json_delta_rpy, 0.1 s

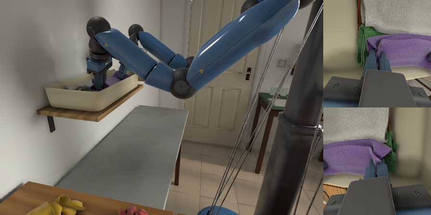R 669 -58 396, 26 32 -91, 9 -95 -31, 8. L 670 132 396, 25 -33 -91, -9 -94 32, 10. Base. Camera 277 789 577, 20 -92 -35, -98 -22 2

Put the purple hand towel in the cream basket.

{"right": {"position": {"x": 0.3, "y": 0.3, "z": -2.7}, "rotation": {"roll": 0.0, "pitch": 0.3, "yaw": -0.1}, "grip": 0.05}, "left": {"position": {"x": 0.2, "y": 0.3, "z": -2.4}, "rotation": {"roll": 0.2, "pitch": 0.4, "yaw": 0.0}, "grip": 0.05}}
